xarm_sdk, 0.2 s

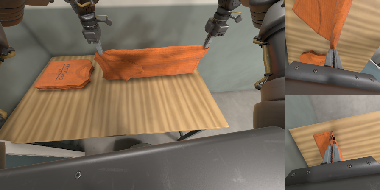R 642 -472 244, 0 -1 -100, -100 2 0, 4. L 660 152 245, 0 0 -100, -100 3 0, 4. Base. Head -8 56. Camera 121 -10 566, 55 -8 -83, -14 -99 0
right.set_servo_cartesian([642.0, -472.3, 243.6, -179.9, -0.6, -91.3])
right.set_gripper_position(33)
left.set_servo_cartesian([659.6, 152.3, 245.1, 179.8, 0.2, -91.5])
left.set_gripper_position(30)
base.move(0.0, 0.0, 0.0)
head.move(-8.1, 56.1)

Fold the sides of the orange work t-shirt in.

right.set_servo_cartesian([634.2, -472.7, 240.5, -179.7, -0.6, -91.6])
right.set_gripper_position(0)
left.set_servo_cartesian([652.9, 152.6, 241.6, 180.0, 0.2, -91.4])
left.set_gripper_position(0)
base.move(0.1, 0.0, 0.0)
head.move(-8.0, 56.1)
